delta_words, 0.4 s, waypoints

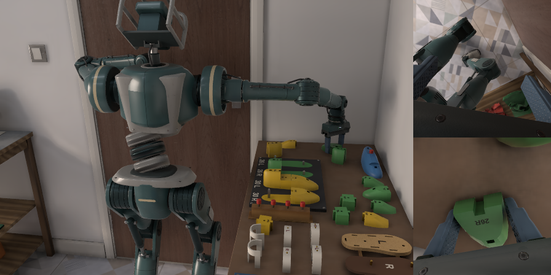R 520 701 1627, 0 100 1, -91 0 -42, 58. L -270 514 1712, 1 100 0, 84 -1 55, 110. Base. Camera 716, -1 36 93, 100 4 0

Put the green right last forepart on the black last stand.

R up 16 tipaway 0 close 11 B500500500
